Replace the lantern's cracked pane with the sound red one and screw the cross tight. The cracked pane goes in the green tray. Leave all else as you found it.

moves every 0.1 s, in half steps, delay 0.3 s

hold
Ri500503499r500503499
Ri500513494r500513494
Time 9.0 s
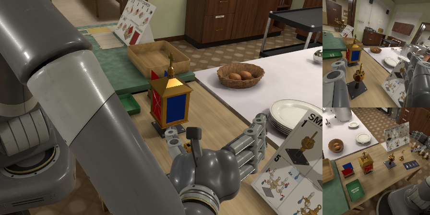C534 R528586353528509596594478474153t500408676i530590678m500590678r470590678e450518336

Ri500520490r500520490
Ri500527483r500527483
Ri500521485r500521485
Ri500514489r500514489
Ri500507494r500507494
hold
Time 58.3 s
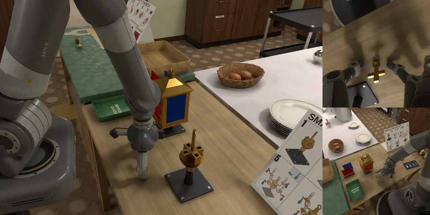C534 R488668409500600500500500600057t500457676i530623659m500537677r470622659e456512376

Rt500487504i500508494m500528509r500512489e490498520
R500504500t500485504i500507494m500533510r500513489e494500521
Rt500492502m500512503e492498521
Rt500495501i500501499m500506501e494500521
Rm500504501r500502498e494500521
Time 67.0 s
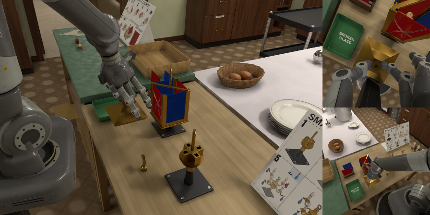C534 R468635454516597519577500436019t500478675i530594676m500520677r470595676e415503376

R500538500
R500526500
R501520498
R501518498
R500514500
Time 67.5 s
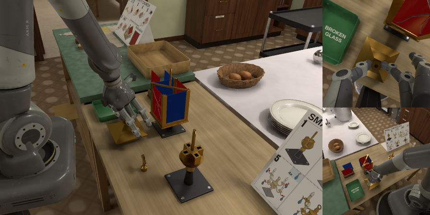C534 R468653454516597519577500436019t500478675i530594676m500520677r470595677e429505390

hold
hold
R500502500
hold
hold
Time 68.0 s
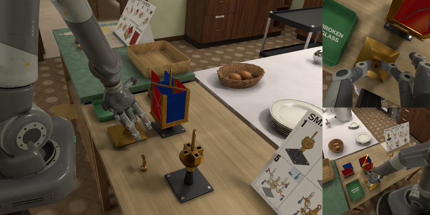C534 R468657454516597519577500436019t500478675i530594676m500520677r470595677e431506394

R500504500t500515494m500476490
Rt500501500m500499500
Rt500498500m500501500
Rt500497500m500502500
Rt500497500m500502500
Rt500492500i500509496m500508500r500509496
Rt500491500i500519490m500510500r500517491
Ri500520488m500508500r500517490
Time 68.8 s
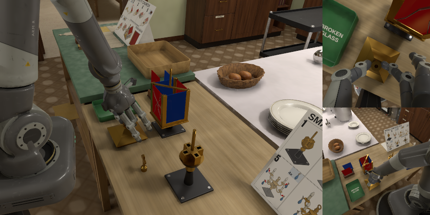C534 R468657454516597519577500436024t500475675i530594676m500522678r470595677e432507395

Ri500516489r500514490
Ri500512490r500512491
R500488500i500509493r500511491
R500468500r500508494
R506442500499508502500i500503498
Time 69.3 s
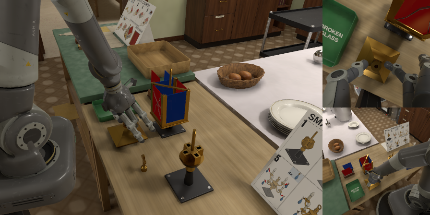C534 R468658454516597519577500436043t500466675i530615665m500532678r470613667e432507395

R515418500500522506500r500502498
R524400503501542513500
R536392504501562519500
R546388507500574523500
R548388506498578522500
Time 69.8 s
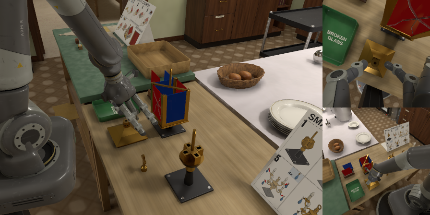C534 R470646454516597518571502430044t500465675i530625657m500533678r470624658e425504385

R548394506496580522500
R548404506494580519500
R550420506493580517500
R548436506491580516500
R549456504490580514500
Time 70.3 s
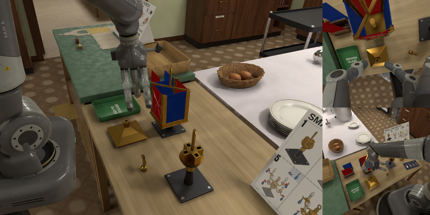C534 R480615455507599511510510401044t500465675i530624657m500533678r470624657e419503379

R551474504488580513500
R546488505487574511500
R543500504488566507500
R532504503490552505500
R520502502493536504500
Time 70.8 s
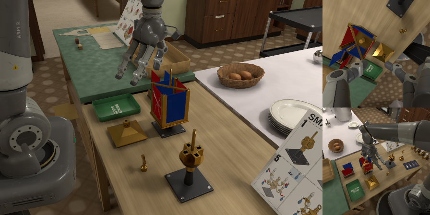C534 R493600456496600501437499422044t500465675i530624657m500533678r470624657e430505386

R512500501496520501500
R506500500498508499500
hold
hold
hold
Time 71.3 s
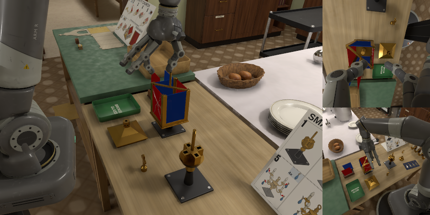C534 R501600456490599496411490456044t500465675i530624657m500533678r470624657e438508393

R498518499t500507500m500492500
R498540499t500502500m500495499
R499554502t500512497i500497502m500481494r500495504e502504515
R498558501t500504500i500500499m500496500r500501500e497504524
R498560499t500503501m500499502e498506529
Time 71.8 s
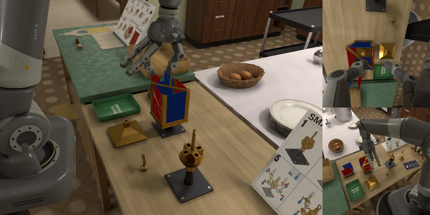C534 R501602456491599495410490457038t500468675i530624657m500529678r470624657e439508393

R501560498t500501502i500503498m500503503e500508527
R501550498t500502500i500501500m500496499r500499500e502508521
R500536500t500514496i500495504m500478492r500494505e501504517
R500528500t500504499i500499501m500495499r500500501e501504513
R500522500t500499501m500507503r500502499e502504509
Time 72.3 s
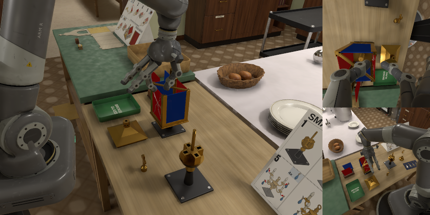C534 R501619456490599495410489457026t500473676i530626656m500523678r470625657e439510400

R500512500m500513505
Rm500508502r500501499
hold
Rm500501500
Rt500504500m500496500
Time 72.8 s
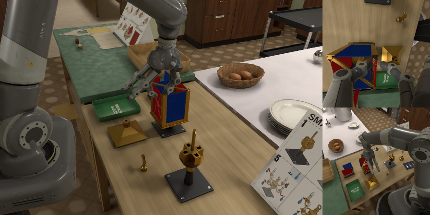C534 R501625457491599495410489457021t500477675i530625657m500521678r470625657e440511403

Rm500495500
Rt500505500m500495500
Rt500504500m500495500
Rt500504500m500495500
Rt500504500m500495500
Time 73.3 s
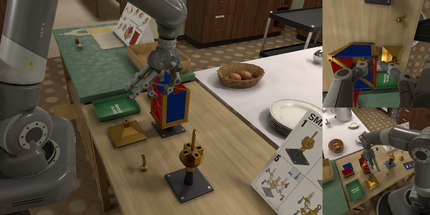C534 R501625457491599495410490457017t500479676i530625657m500519678r470621660e440511403

Rt500504500m500495500
Rt500504500m500495500
Rt500504500m500495500
Rt500504500m500495500
Rt500504498m500492496r500503497
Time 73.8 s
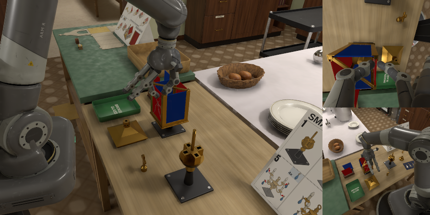C534 R501625457491599495410490457004t500485676i530625657m500512678r470621660e440511403

Rt500515493i500497503m500476487r500500499
Rt500525486i500493506m500462475r500497503
Rt500528484i500491508m500459472r500494505
R501498498t500528484i500492506m500459472r500494505
R501488498i500492506r500493505
R500476500i500494505r500495504
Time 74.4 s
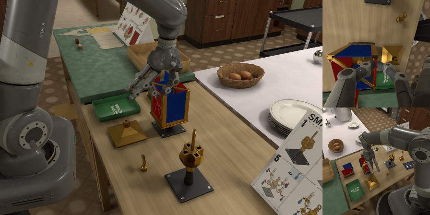C534 R501625457491599495410490457000t500488675i530622660m500508677r470618663e440511403

R500462500r500496503
R500448500
R500432500i500498501
R498418499i500496502
R500412500i500495503
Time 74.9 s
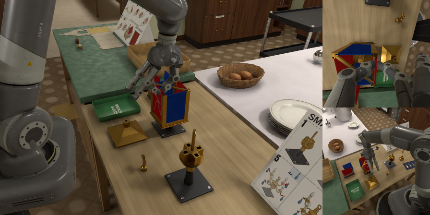C534 R501620456491599495410490457000t500488675i530608670m500508677r470610669e439510401

R500412500i500495503
R500414500
R496416499500494500500
R473432486503474497500
R445454474506454495500
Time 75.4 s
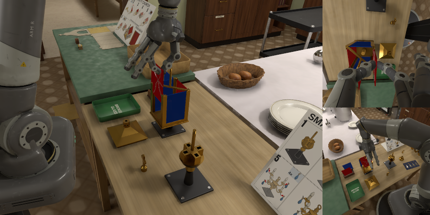C534 R501598456491600496410490457000t500489675i530604673m500508677r470608670e434507396

R428478475506436493500
R429496488507424491500
R442510514507422491500
R456514537505422491500
R468518553503422490500
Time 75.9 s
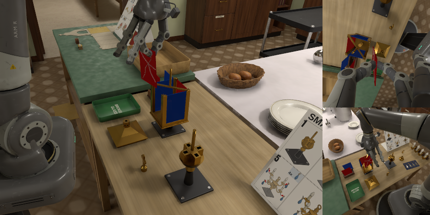C534 R493583453495600497424495436000t500489675i530602674m500508677r470608670e425504383

R470518560501422490500
R472516561499422487500
R472516561499420487500
R472518561499422487500
R472518561498422487500
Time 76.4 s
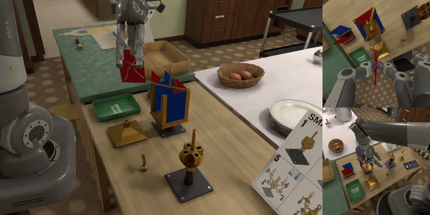C534 R479586461505600502489502401000t500489675i530602674m500508677r470608670e420503380

R472518563496422486500
R472518563494422484500
R472518561492424483500
R470516560490424483500
R470518562489424482500
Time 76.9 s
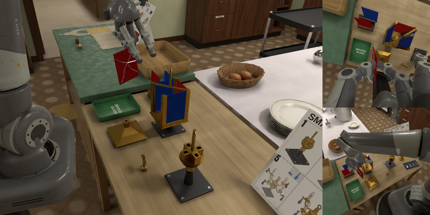C534 R471592480516599507567494426000t500489675i530602674m500508677r470608670e422504386

R472522561487424482500
R472538561487426480500
R473556557487430480500
R477582545489444480500e498514549
R484602533492460483500
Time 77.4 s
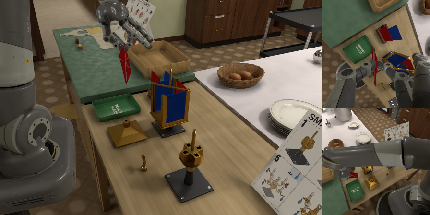C534 R463597497525596511597475493000t500489675i530602674m500508677r470608670e424506397

R491604516498478487500
R497594503502492492500
R499570498503498497500
R499546498
R501522496502502499500
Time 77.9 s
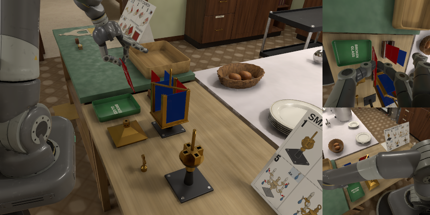C534 R458620509535592515583462540000t500489675i530602674m500508677r470608670e424511411

R501506496
hold
hold
R502514499
R504528495
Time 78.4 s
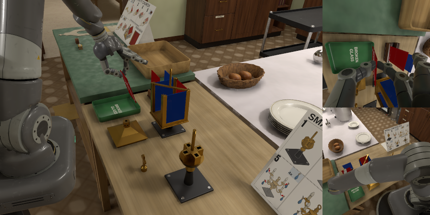C534 R458631509537591517582459540000t500489675i530602674m500508677r470608670e425513415

R504534493
R502530494
R501524496
R501516498
R501508498
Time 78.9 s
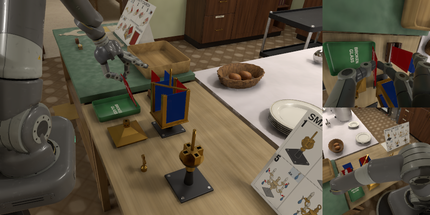C534 R459637508537591517582459540000t500489675i530602674m500508677r470608670e425514418

hold
hold
R498512499499500502500t500514493m500477488
R495522496t500501500m500499500
R491530495499500504500t500499500m500501500
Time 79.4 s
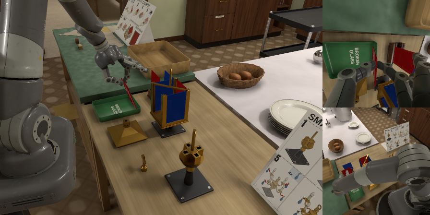C534 R459640508537591517582459539000t500489675i530602674m500508677r470608670e425515419

R491540495496500505500t500497500m500502500
R489540495495500509500t500496500m500502500
R484536491495500509500t500491500i500507496m500509500r500505497
R484536489495500509500t500481500i500513491m500520500r500507495
R482538491495500511500t500476500i500513491m500521500
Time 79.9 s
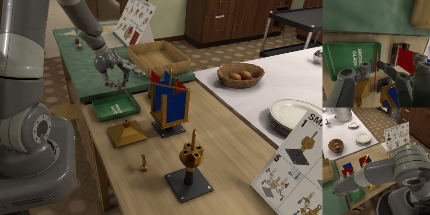C534 R457646507535592516583462540001t500486675i530602674m500511678r470608670e426516422

R484536491496500513500t500477500i500512491r500511491
R485532494497500512500t500483499i500511491r500509492
R487530494495500511500t500489499i500509493m500502500r500509492
R489526495495500511500t500495499r500509492
R490524493495500509500t500499500r500507494
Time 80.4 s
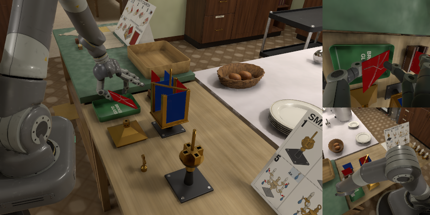C534 R452657504525596512587472541046t500463675i530615665m500532678r470615665e429520427

R488520492498500508500t500503501
R485512494t500505501r500503497
R486504492499500502500t500506501r500501499
R484498491499500502500t500507501r500501499
R483498493t500508499i500499501m500485496r500500499
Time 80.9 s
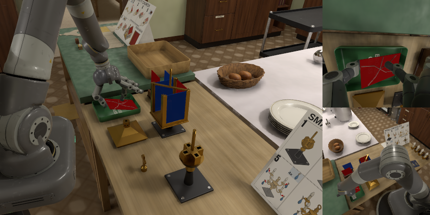C534 R448664503517598508589481542057t500453675i530624657m500534678r470624658e434523430

R485500494t500519495i500495504m500468489r500497502
R488500492t500524493i500491507m500462484r500493505
R493498496t500500501i500502498m500515504r500505496
Rm500529510r500512490
R500500500m500529509r500512490
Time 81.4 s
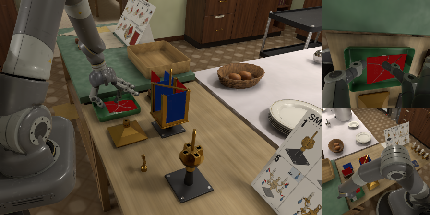C534 R444664501516598508589483543032t500464675i530623659m500519674r470619662e432522430

Rm500511502r500505496
R501496498t500503501m500496501
R504480501m500496500
R509458505t500505500m500495500
R520432510t500505500m500495500
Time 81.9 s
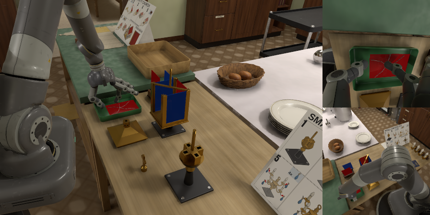C534 R443664500516598508589483543044t500465676i530624657m500533678r470625657e432522429

R533414516t500507498i500498502m500489497r500498502
R555408526498500501500t500503500i500501500m500497500r500500499
R575406536497500503500t500508498i500498502m500489497r500498501
R586412541496500505500t500500501i500501499m500503501r500501499
R592420543r500503497
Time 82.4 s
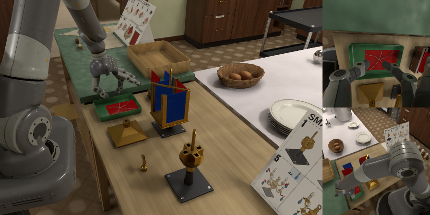C534 R447650502516598508589482543029t500472676i530624657m500524678r470624657e432517422

R597438547499500504500t500497501r500503497
R600458550499500504500r500505496
R599476547497500503500r500503497
R588490542497500503500
R566498531r500505496
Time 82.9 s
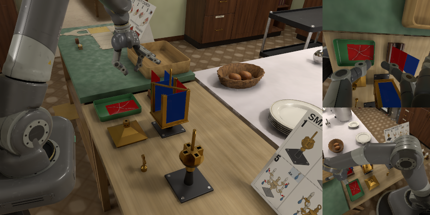C534 R471627513512599506589486543026t500474676i530623658m500523677r470620661e441519421

R544500521r500503497
R520498510
R506500502r500505496
Rr500505496
hold
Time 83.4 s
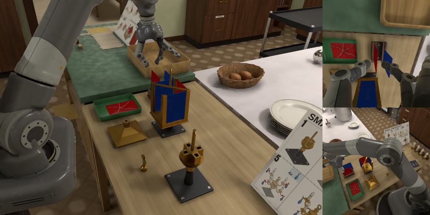C534 R491624523509599504590490543028t500473676i530623658m500524678r470621660e451530431

R500502500r500503497
R499514502
R499528502
R501538502
R502542501499498502500
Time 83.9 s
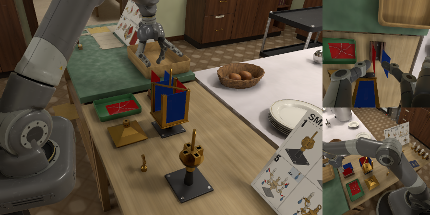C534 R492624524510599504590489543028t500473676i530623658m500524678r470624658e451530431

R500536500
R500528500502500501500
R498522499
R501518498
R501510498
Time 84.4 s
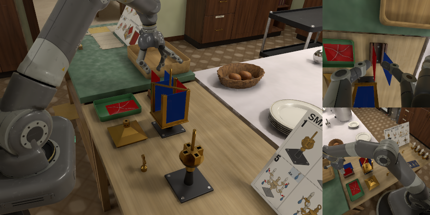C534 R492634524509600504589490544028t500473676i530623658m500524678r470625657e453533434

R500502500
R500498500
hold
Rt500504500m500497501
Rt500505500m500496501
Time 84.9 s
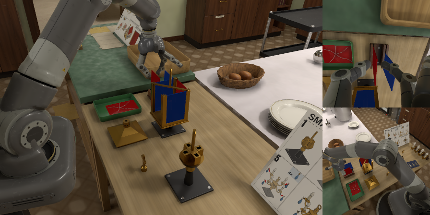C534 R492638524509599505589490544028t500473676i530623658m500524678r470625657e454534434

Rt500505500m500495500
R500500500t500505500m500494500
Rt500505500m500494500
Rt500505500m500494500
Rt500505500m500494500
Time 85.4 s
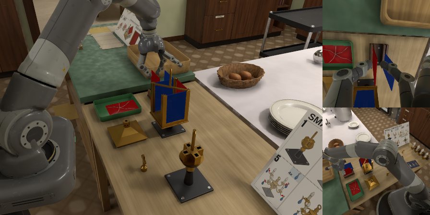C534 R492638524509599505589490544019t500478676i530623658m500520678r470625657e454534434

Rt500505500m500494500
Rt500505500m500494500
Rt500505500m500494500
R500498500t500502500m500498499
R500484500t500510495i500499500m500483491r500497503
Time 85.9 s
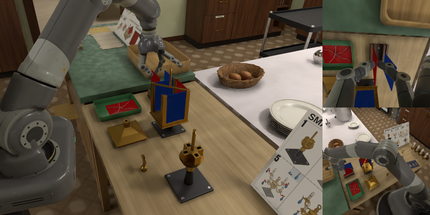C534 R492638524509599505589490544003t500485676i530623658m500511679r470625657e454534434

R500468500t500521489i500496503m500467480r500493506
R501456498t500529483i500493506m500457470r500493506
R501450498i500494505r500492506
R500434500i500495504r500492506
R500414500i500495503r500492506
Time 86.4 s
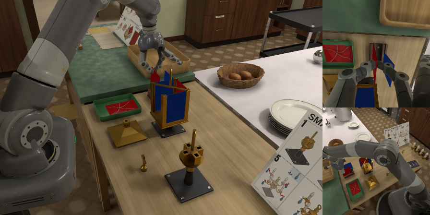C534 R492633524509599505589490544000t500488675i530617664m500508678r470620661e453533433

R500392500i500496503r500492505
R499380496498506499500i500497502r500492505
R497394474499528502500i500495503r500492505
R497418453501552504500i500498501r500492505
R497450437500568506500i500498501r500494503
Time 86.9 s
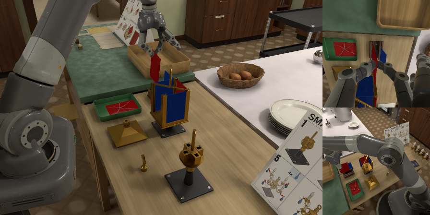C534 R492610524509599505590489543000t500489675i530610669m500508677r470608670e450528430

R495474430500578508500i500497502r500497501
R493486429500580506500i500496502r500498501
R496486428498580506500r500497501
R496486428496580505500
R496486428497580503500i500497501
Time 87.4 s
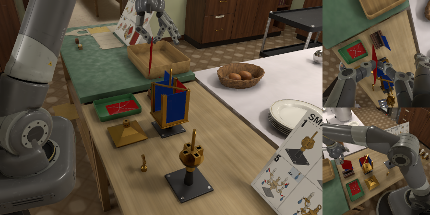C534 R491594509506600502599494487000t500489675i530605672m500508677r470599675e444520420

R496486428497580503500i500496502r500498501
R494486427497580503500
R495488430495580503500i500496502
R495486430494580500500
R496486428494580500500
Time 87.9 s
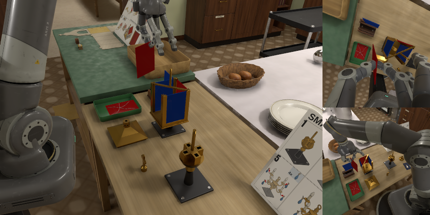C534 R490590489502600498562497422000t500489675i530599674m500508677r470595676e437512408

R494486427494580500500
R495486430492578500500
R495486430490578497500
R497486430490580497500
R500488435490578497500
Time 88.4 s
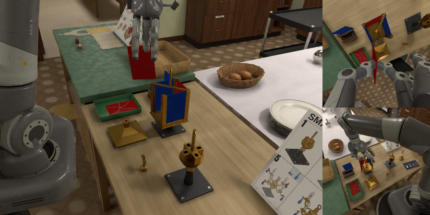C534 R488586470498600494490494401000t500489675i530596676m500508677r470595677e430507397

R518492459490572497500
R537498486492564498500
R552504509492552498500
R553506519492540498500
R538510519495526496500
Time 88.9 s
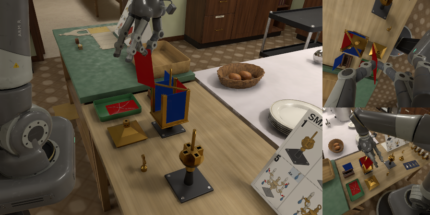C534 R490583454495599489426489433000t500489675i530596676m500508677r470595677e427505389

R524510511499516498500
R510504503
hold
hold
hold
